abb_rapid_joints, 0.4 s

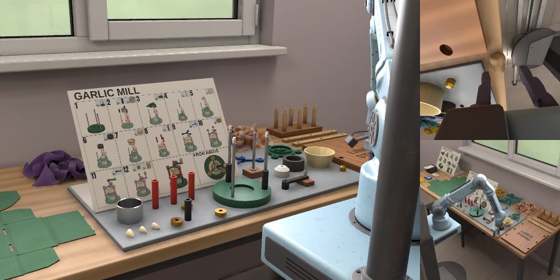R joints 40 50 -10 108 15 32 12, 393 -346 801, 0 8 -100, -100 -3 0, 46. Torso joints 532. Base. Camera -412 693 1252, 81 -50 -29, -52 -85 1
MoveAbsJ [40.1,50.0,-9.9,108.3,15.4,31.8,12.0], vmax, fine, tool0;
g_MoveTo 46.4;
Set_torso [532.0];
Set_base [0.0,0.0,0.0];

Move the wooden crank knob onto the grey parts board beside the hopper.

MoveAbsJ [40.5,51.6,-9.5,108.0,16.4,30.0,12.2], vmax, fine, tool0;
Set_base [0.0,0.1,0.0];
